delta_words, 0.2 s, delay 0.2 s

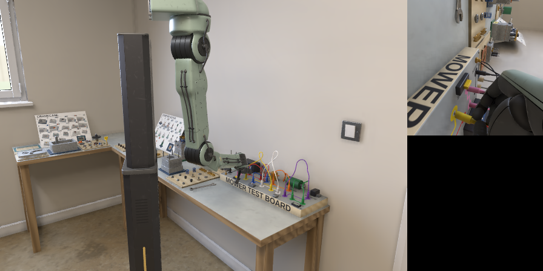R 254 603 1589, 68 54 50, -59 -1 81, 0, tips 17 49 126, 25 64 131, 8 52 85, -14 49 75. Base. Camera 671, 0 23 97, 100 0 0

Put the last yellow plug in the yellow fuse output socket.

R left 2 up 4 away 1 tipaway 0t506506499i502490495m500500499r500501500 B500500500
